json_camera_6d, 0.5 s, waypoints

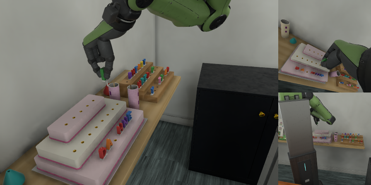R -92 -49 511, 6 85 52, -85 -23 47, 0, tips 15 36 124, 16 57 125, 7 44 65, -10 42 57. Base. Camera 478, -4 -88 -48
{"arm": {"position": [-0.092, -0.049, 0.511], "rotation": [-0.524, 0.469, -0.711, -0.850, -0.232, 0.473], "gripper": 0.000, "thumb": [0.015, 0.036, 0.124], "index": [0.016, 0.057, 0.125], "middle": [0.007, 0.044, 0.065], "ring": [-0.010, 0.042, 0.057]}, "base": [0.000, 0.000, 0.000]}

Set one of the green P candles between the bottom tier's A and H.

{"arm": {"position": [-0.087, 0.054, 0.568], "rotation": [-0.523, 0.469, -0.712, -0.850, -0.230, 0.474], "gripper": 0.000, "thumb": [0.016, 0.043, 0.122], "index": [0.017, 0.050, 0.123], "middle": [0.006, 0.044, 0.064], "ring": [-0.010, 0.041, 0.058]}, "base": [0.000, 0.000, 0.000]}
